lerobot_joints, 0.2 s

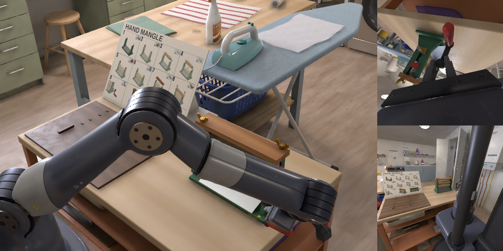R joints 52 60 55 43 88 10, 510 -325 119, 36 64 -68, -84 -10 -54, 23. Torso joints 525. Base. Camera -169 -763 860, 58 60 -55, 70 -71 -4
{"j1.pos": 51.7, "j2.pos": 60.0, "j3.pos": 54.5, "j4.pos": 42.9, "j5.pos": 88.1, "j6.pos": 10.2, "grip.pos": 21, "t1.pos": 525.1, "forward.pos": 0.0, "left.pos": 0.0, "turn_left.pos": 0.0}

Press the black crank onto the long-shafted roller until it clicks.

{"j1.pos": 50.5, "j2.pos": 71.8, "j3.pos": 35.8, "j4.pos": 47.0, "j5.pos": 95.6, "j6.pos": 17.4, "grip.pos": 0, "t1.pos": 525.1, "forward.pos": 0.0, "left.pos": 0.0, "turn_left.pos": 0.0}
